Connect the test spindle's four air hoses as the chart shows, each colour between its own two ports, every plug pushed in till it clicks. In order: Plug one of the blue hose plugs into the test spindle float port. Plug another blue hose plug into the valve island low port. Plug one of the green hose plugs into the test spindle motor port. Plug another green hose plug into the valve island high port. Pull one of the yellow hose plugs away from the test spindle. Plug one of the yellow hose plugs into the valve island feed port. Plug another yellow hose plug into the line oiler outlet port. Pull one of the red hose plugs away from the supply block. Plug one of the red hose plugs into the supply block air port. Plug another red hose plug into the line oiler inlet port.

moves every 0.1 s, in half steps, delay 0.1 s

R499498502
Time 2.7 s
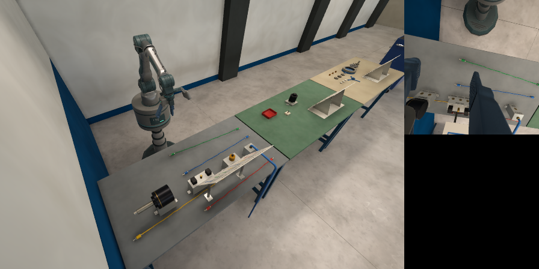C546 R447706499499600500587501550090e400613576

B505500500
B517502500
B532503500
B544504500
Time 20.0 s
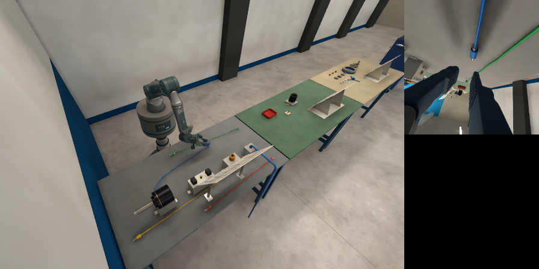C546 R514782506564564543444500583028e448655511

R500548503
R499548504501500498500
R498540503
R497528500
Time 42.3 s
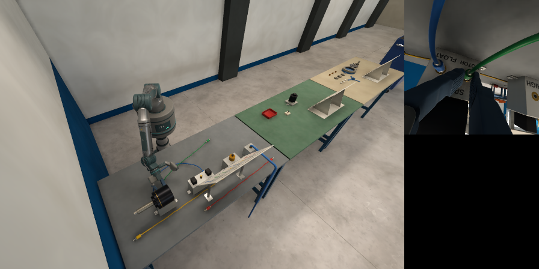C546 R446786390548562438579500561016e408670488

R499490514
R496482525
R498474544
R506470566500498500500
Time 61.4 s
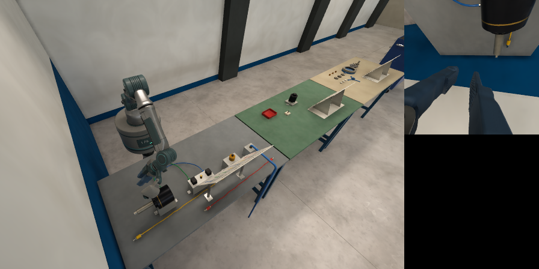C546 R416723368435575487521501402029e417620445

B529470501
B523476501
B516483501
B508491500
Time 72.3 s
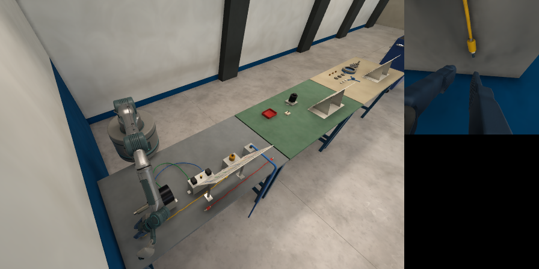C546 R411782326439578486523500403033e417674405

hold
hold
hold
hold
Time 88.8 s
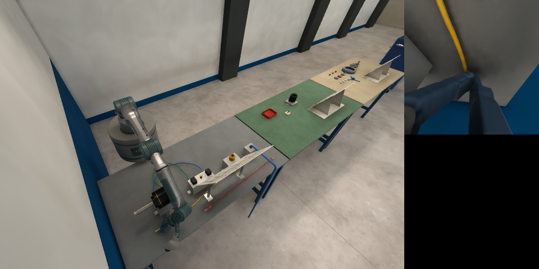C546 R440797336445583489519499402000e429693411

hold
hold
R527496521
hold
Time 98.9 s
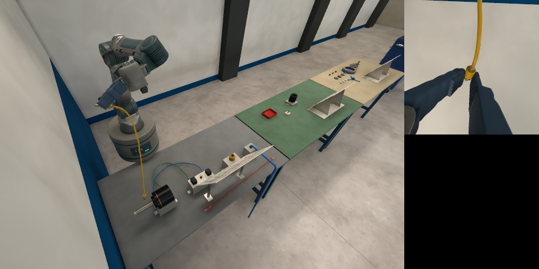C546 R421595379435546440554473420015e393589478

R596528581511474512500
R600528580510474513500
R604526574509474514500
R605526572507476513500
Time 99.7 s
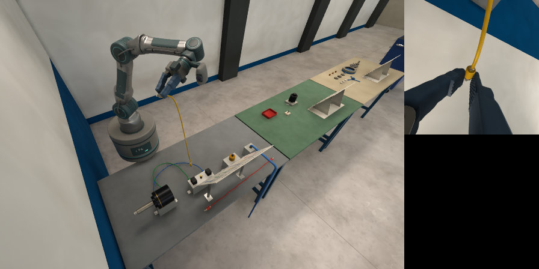C546 R464606410449541424581493442015e406591486

R562516540502494511500
R547512531500498508500
R533508523499500506500
R514502515500502504500
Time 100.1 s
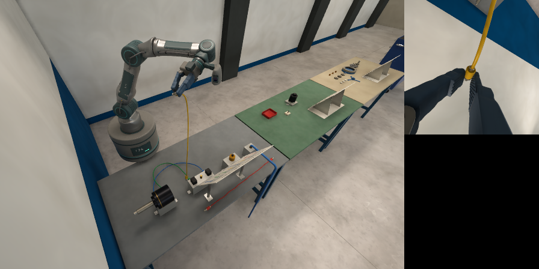C546 R475609417449538423583499444015e416595487

hold
hold
hold
hold
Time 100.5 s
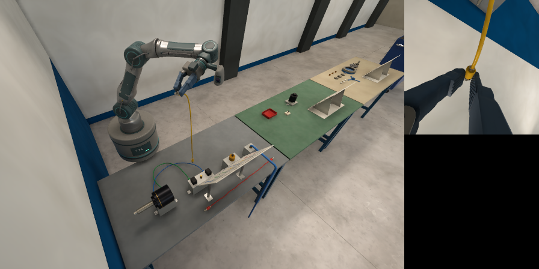C546 R476609418448538423583500443015e417596487

hold
R496498499
R494498497
hold
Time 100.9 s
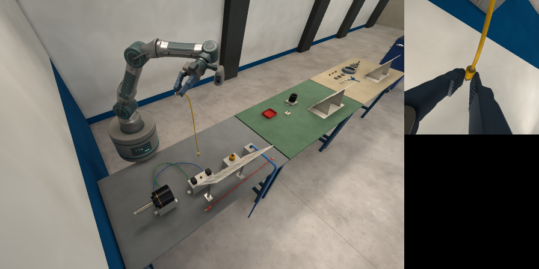C546 R476609417448538424583500443015e417596487

hold
hold
hold
hold
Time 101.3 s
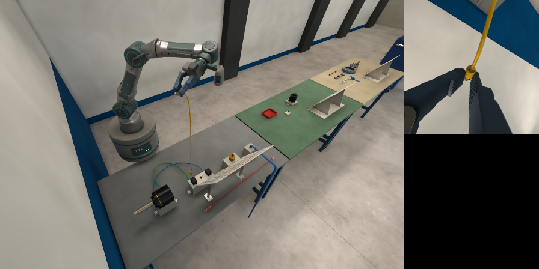C546 R476609417448538423583500444015e417596487

hold
hold
hold
hold
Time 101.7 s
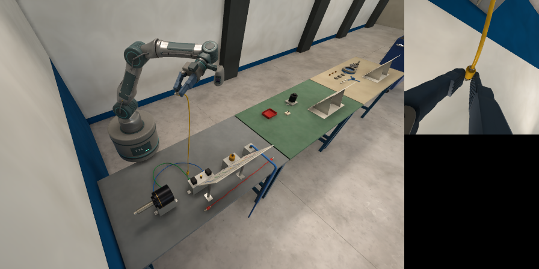C546 R476609417448538424583500443015e417596487

hold
hold
hold
hold
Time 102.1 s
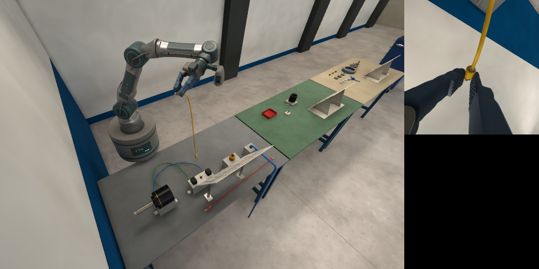C546 R476609417448538424583500443015e417596487

hold
hold
hold
hold
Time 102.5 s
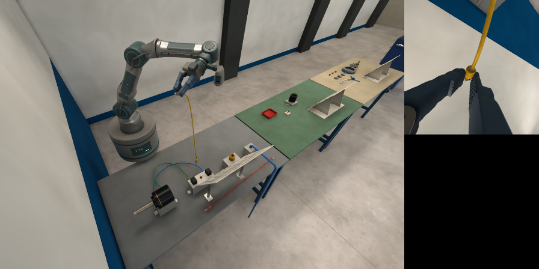C546 R476609417448538424583500443015e417596487

hold
hold
hold
hold
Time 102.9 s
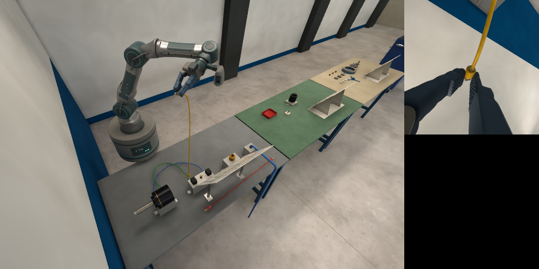C546 R476609417448538424583500443015e417596487

hold
hold
hold
hold
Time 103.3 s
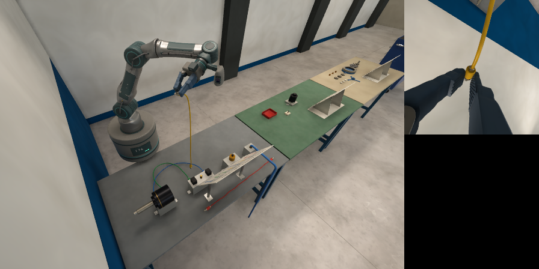C546 R476609417448538424583500443015e417596487

hold
hold
hold
hold
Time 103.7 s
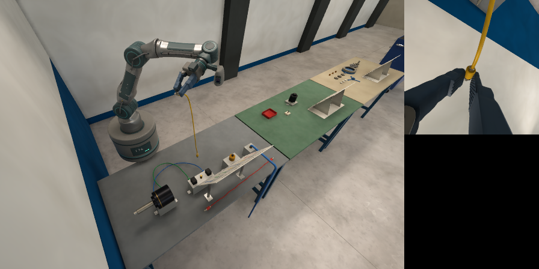C546 R476609417448538424583500444015e417596487

hold
hold
hold
hold
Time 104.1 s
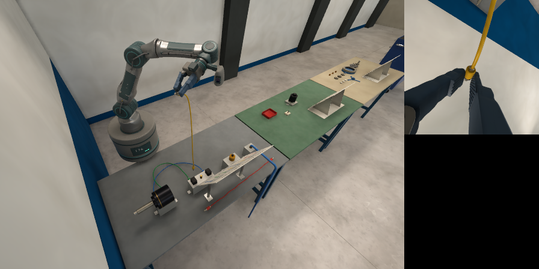C546 R476609417448538424583500443015e417596487

hold
hold
hold
hold
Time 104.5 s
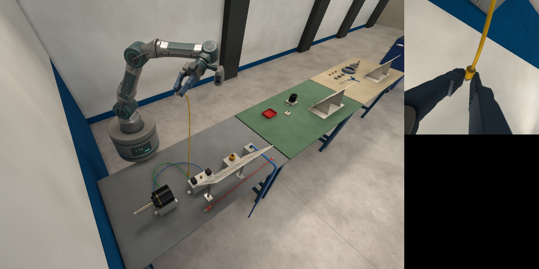C546 R476609417448538424583500443015e417596487

hold
hold
hold
hold
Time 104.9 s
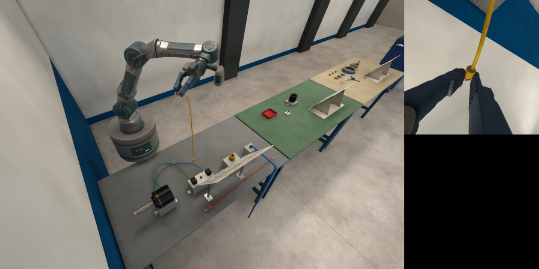C546 R476609417448538424583500443015e417596487

hold
B499502500
B497506500
B494513500
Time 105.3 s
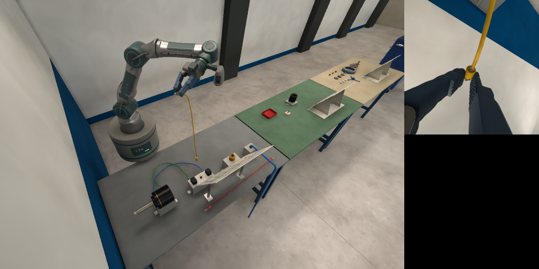C546 R476609418448538424582500443015e418596488

B491520500
B488527500
B485533500
B482539500
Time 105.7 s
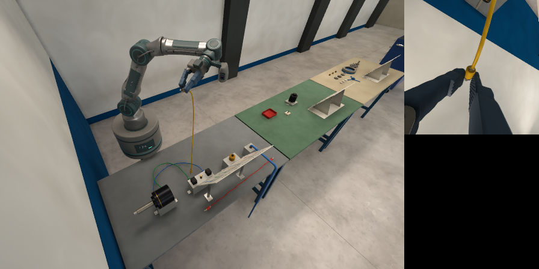C546 R483609428448538424583500444015e425596498

B480544500
B478549500
B476554500
B474558499
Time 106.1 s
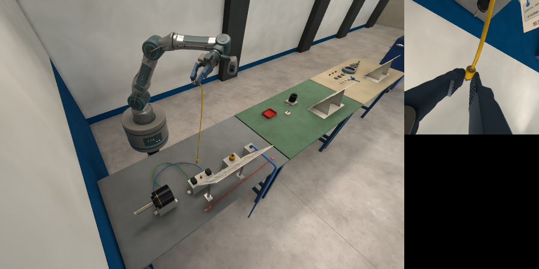C546 R497609447448538424582500443015e438596517

B472561499
B471563500
B471564500
B471565500
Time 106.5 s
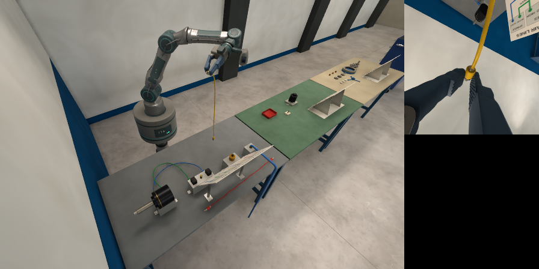C546 R514609472448538424582500443015e455596541

B470565500
B470564499
B471563499
B473561500
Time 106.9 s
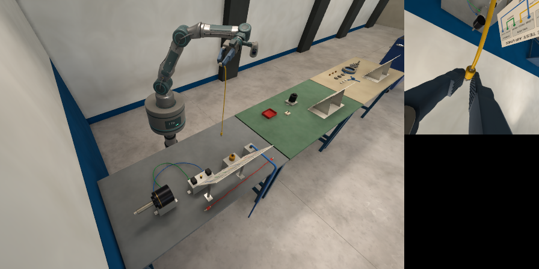C546 R531609497447538424582500443015e473596566

B474558500
B475554500
B477550500
B480545500
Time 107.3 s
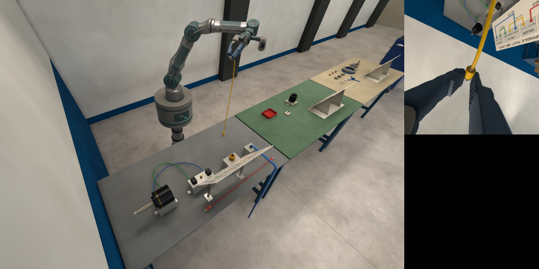C546 R547609518447537424582500443015e488595587

B482539499
B485533499
B488528500
B490521500
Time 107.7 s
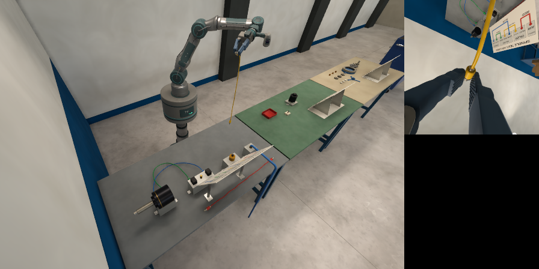C546 R556609531447538424582500443015e497595601

B493514500
B497507500
hold
hold
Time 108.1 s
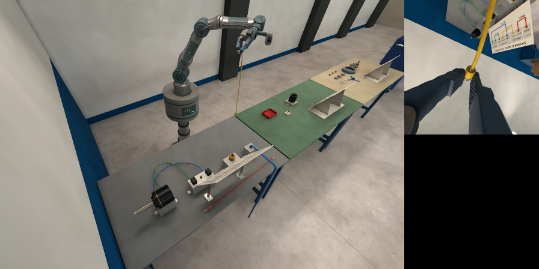C546 R558609535447538424582500443015e500595604

hold
hold
hold
R510510504496494499500
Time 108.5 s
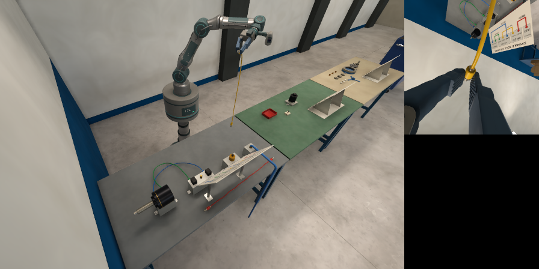C546 R558609535447538424582500443015e500596604

R524524504490486496500
R538540507487482499500
R547554510490480502500
R550578508493480507500
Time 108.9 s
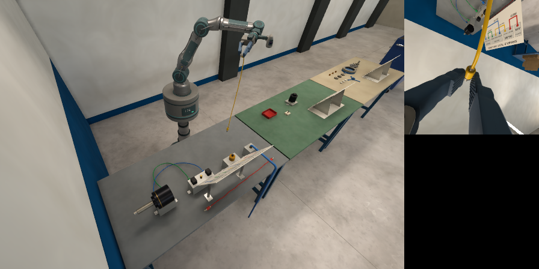C546 R567618536457531415588495454015e500596607

R545600504495480511500
R525612496496482514500
R500614488498482512500
R476612478500480506500
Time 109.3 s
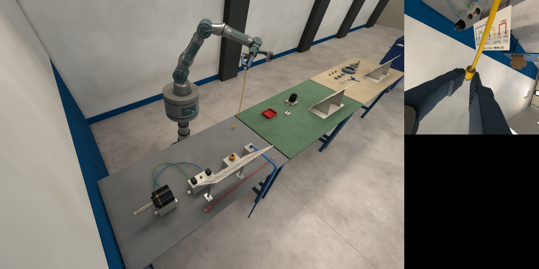C546 R574639536466524409594502465015e504598607

R456606473503480498500
R439600469508482493500
R432594467509484491500
R426592467512490491500
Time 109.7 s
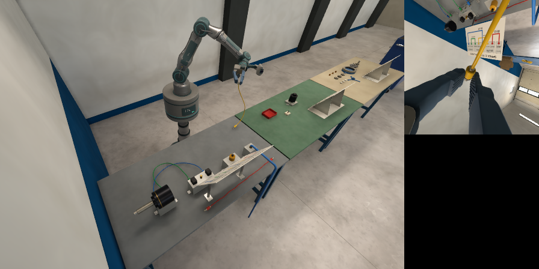C546 R562665528482527405598500481015e496594605

R421590466513498494500
R417586466514504496500
R417586465515506498500
R415584467516508500500
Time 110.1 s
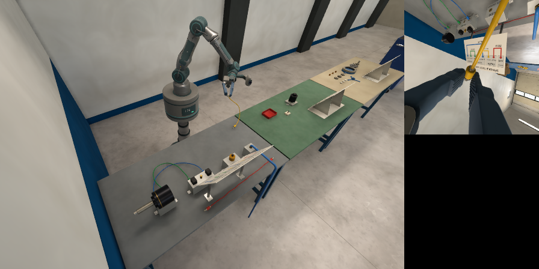C546 R545685520482537409598499480015e493593601

R413584467514512500500
R411582468515514500500
R409582468515516502500
R408580468515518501500
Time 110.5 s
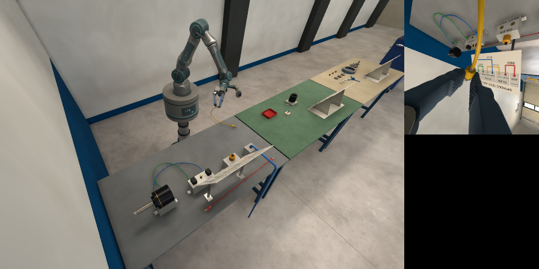C546 R526704513473546415596502471015e495595593

R410580468514520500500
R408580471516522497500
R407580470514524497500
R407578470513524495500
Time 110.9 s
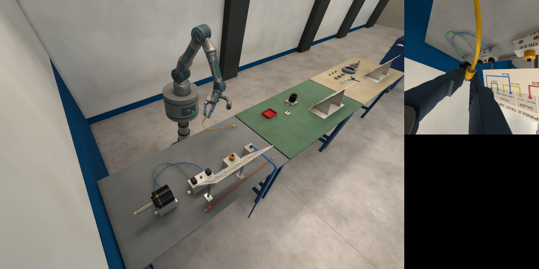C546 R506722506461555426590505456015e499601580

R407576469513526494500
R406578470513526494500
R409580471510526492500
R412582472508528490500
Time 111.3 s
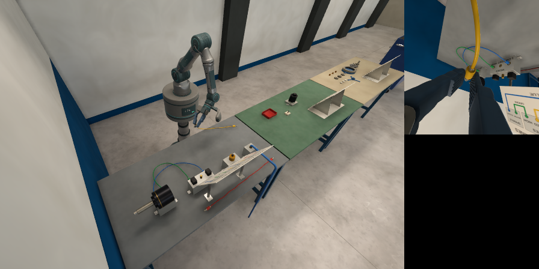C546 R486740499450563441580506440015e498609563

R416584471508528489500
R421588471507528488500
R424590473507526487500
R428592474506526486500
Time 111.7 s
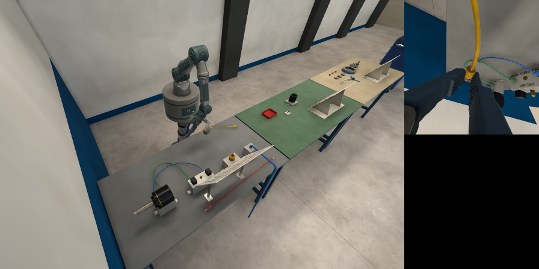C546 R469760492445571456565504424015e492622544

R432596473503526486500
R438600474502528486500
R446600476503528485500
R460584480502518489500
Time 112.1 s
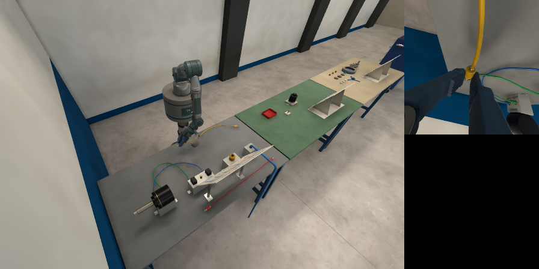C546 R455782486444578471547501412015e483639528

R474566486
R484546492
R489532495
R493520497500500500500
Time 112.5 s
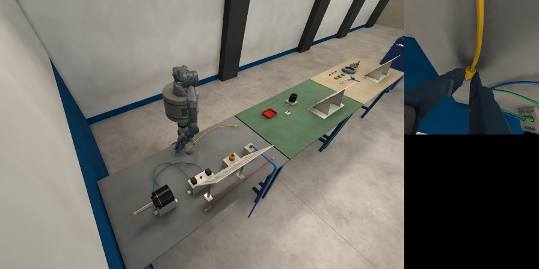C546 R450794484445579472545500411015e480650522

R496512500
R499504502
hold
hold
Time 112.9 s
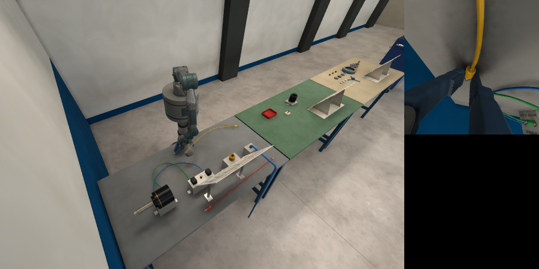C546 R450796483445579473545500411015e480652521

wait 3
R503496504
hold
R503498504
hold
hold
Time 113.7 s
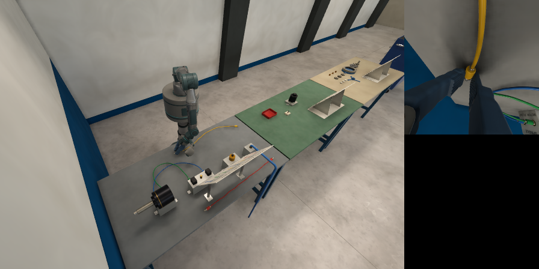C546 R450796483445579473545500411015e480652521

R500496500500500500513
R502494501
R507484503
R516474508
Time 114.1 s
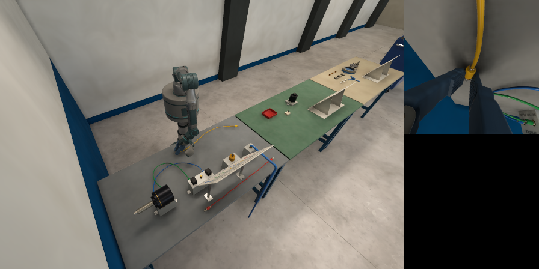C546 R450796483445579473545500411023e480651522

R525460512
R531450515499502502500
R531442515496504509500
R525442512493508514500
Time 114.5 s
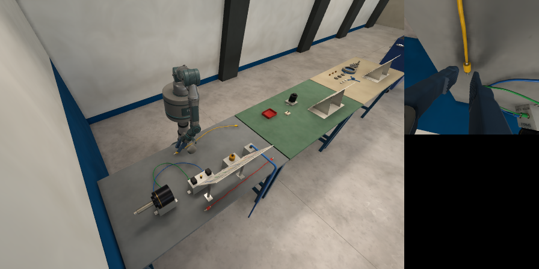C546 R456787485444578473544500410028e486643527

R512448508492510518500
R495462502491512520500
R480490496492510518500
R471516493493510519500
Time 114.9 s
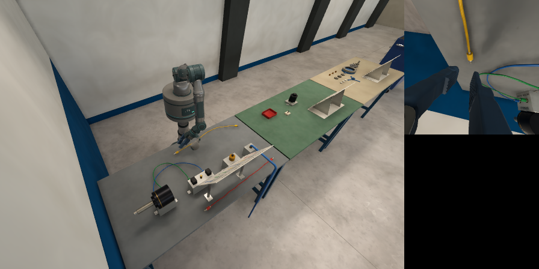C546 R457777486432568472537500407028e490643529

R478516496
R492504499
R499496504
hold
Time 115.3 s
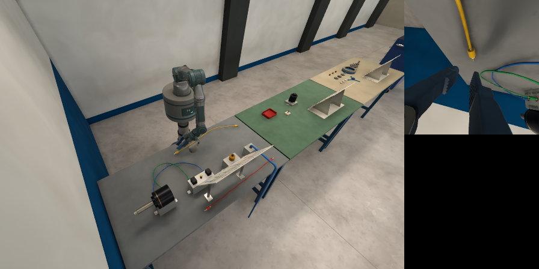C546 R454780485427563473534500406028e491648527

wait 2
R499498502
hold
R497498501
hold
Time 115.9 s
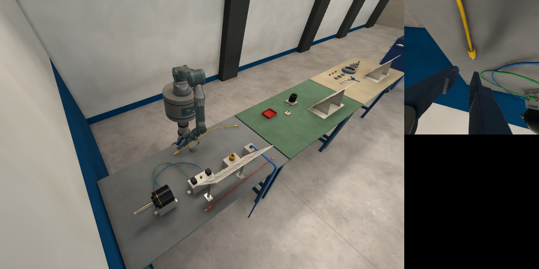C546 R454780485427563473534500406028e491648527

hold
hold
R497516503499492502500
R493536502499484502500
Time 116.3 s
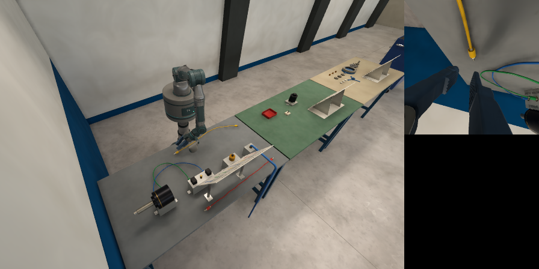C546 R453782484428563471537500407028e491649526

R492550504500480500500
R493552501500480500500
R495542502500480500500
R499530502498480499500
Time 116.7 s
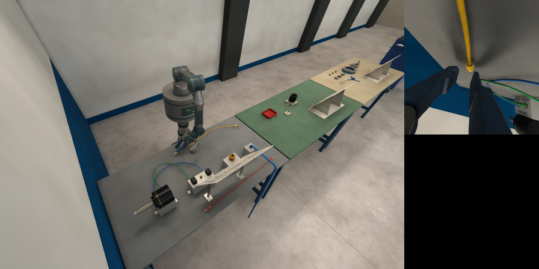C546 R452793484432563461550500413028e491658523

R501518503
R499512502500496500500
hold
hold
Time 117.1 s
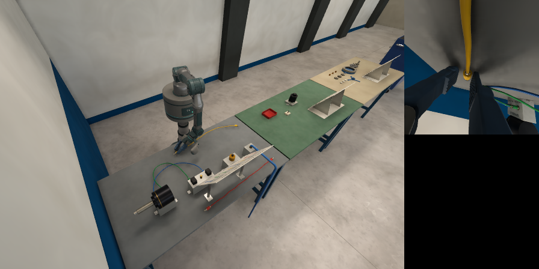C546 R452796484435562457555500416028e490661522

R501502503500500500472
hold
hold
hold
